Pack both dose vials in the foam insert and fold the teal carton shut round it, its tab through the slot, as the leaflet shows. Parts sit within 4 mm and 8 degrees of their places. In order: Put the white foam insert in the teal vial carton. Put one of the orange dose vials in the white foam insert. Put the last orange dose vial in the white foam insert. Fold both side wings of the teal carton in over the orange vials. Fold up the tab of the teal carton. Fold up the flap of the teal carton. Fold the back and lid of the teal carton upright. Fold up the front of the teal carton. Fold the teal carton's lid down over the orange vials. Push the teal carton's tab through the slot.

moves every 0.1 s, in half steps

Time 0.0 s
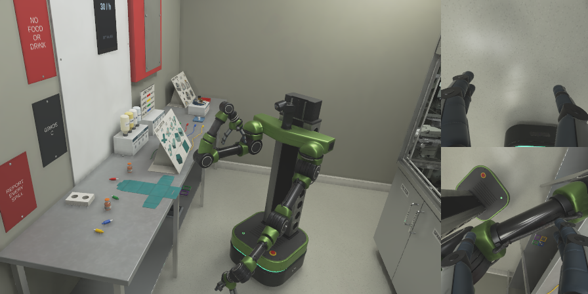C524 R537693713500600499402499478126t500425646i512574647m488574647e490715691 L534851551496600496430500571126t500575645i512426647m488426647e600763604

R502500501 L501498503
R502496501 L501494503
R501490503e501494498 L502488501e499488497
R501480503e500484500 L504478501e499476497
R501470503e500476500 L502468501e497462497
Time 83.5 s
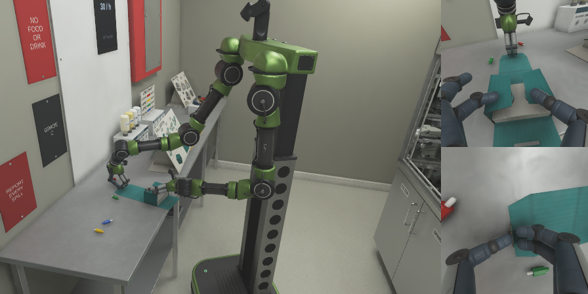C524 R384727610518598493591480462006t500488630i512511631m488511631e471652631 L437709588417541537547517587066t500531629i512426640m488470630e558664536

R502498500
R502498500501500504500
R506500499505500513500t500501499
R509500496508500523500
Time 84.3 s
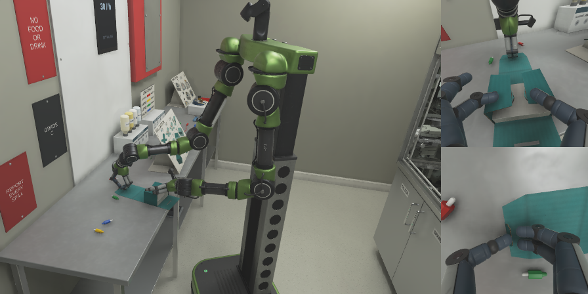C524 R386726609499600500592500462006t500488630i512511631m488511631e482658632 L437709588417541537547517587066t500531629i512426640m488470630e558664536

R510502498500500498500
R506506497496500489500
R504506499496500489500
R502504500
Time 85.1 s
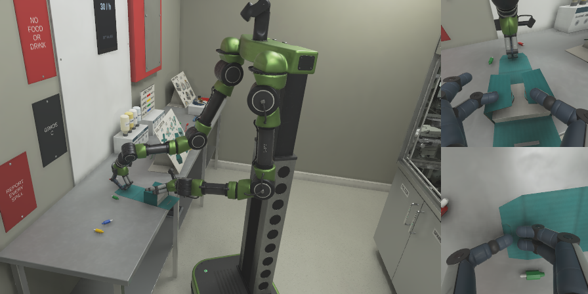C524 R387727609507600497592493462005t500489629i512511631m488511631e480657631 L437709588417541537547517587066t500531629i512426640m488470630e558664536

R477492508492500477500
R475498509491500473500t500499501
R485502507492500481500
Rt500499500
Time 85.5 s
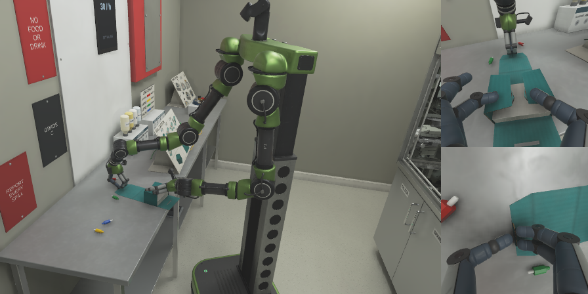C524 R383727610520598492590478462005t500488630i512511631m488511631e469651631 L437709587417541537547517587066t500531629i512426640m488470630e558664536

hold
hold
R500498500
hold
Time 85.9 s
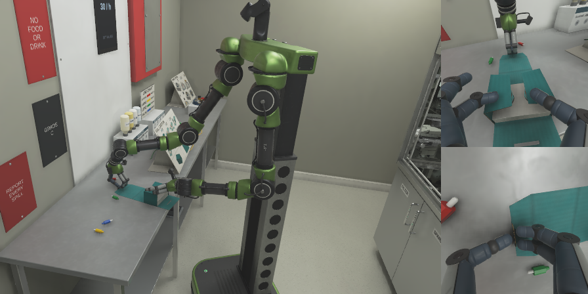C524 R383727610520598492590478463006t500488629i512511631m488511631e469651631 L437709588417541537547517587066t500531629i512426640m488470630e558664536

R500500500500500498500
R502502500497498493500
R504504497496498489500 L504512499
R507502497
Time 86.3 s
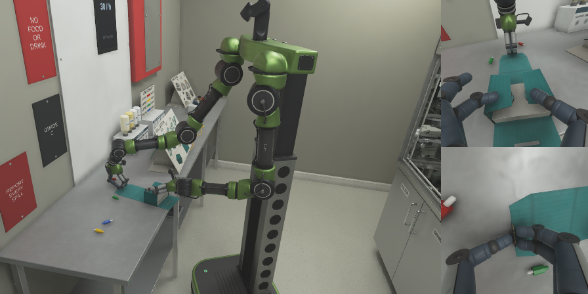C524 R383727610524597491589474464006t500488629i512511631m488511631e467650631 L437709588417541537547517587066t500531629i512426640m488470630e558664536

R511502496
R513500495501500506500
R513502495504500509500
hold
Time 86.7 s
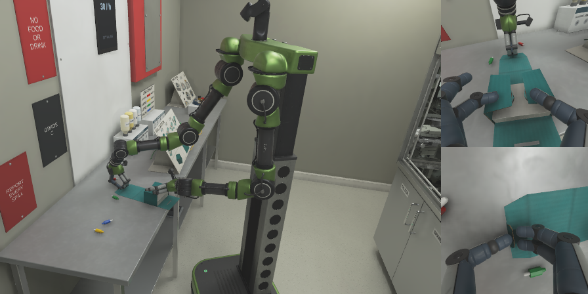C524 R385727609523597492590476464006t500488629i512511631m488511631e470651631 L437709588417541537547517587066t500531629i512426640m488470630e558664536

hold
R504500499500500502500t500500501
hold
hold
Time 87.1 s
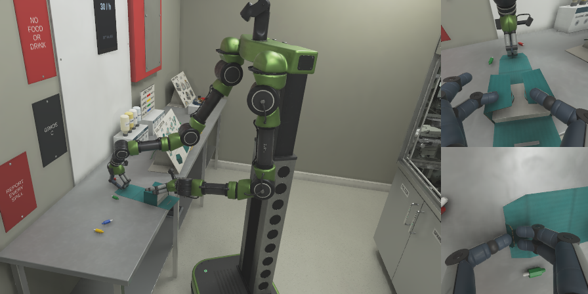C524 R385727609521598492590478463007t500487630i512511631m488511631e471652631 L437709588417541537547517587066t500531629i512426640m488469630e558664536

Rt500501500
R504502499500500502500
R504504499505502513500
R506504499509502525500
